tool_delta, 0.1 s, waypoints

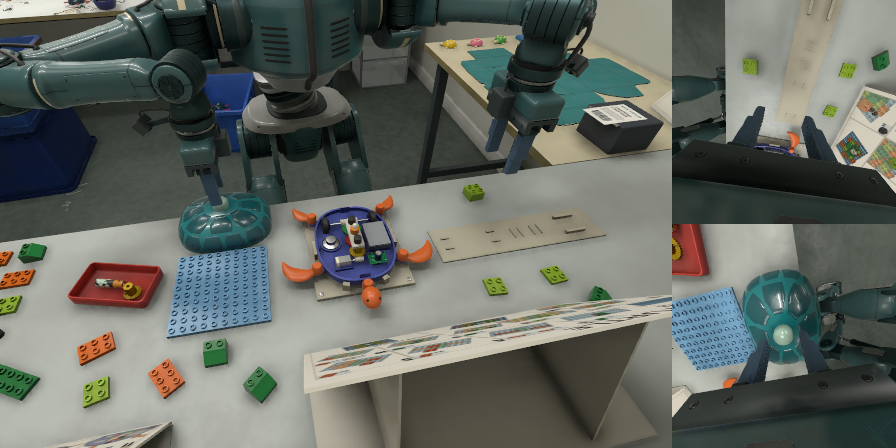R -227 424 516, 0 100 -1, -19 1 98, 42. L 269 347 504, 0 100 1, 18 1 -98, 53. Base. Camera 1316, -1 71 71, 100 2 0

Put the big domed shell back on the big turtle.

R500500502500500500500 L499500500499500501500 B499500500
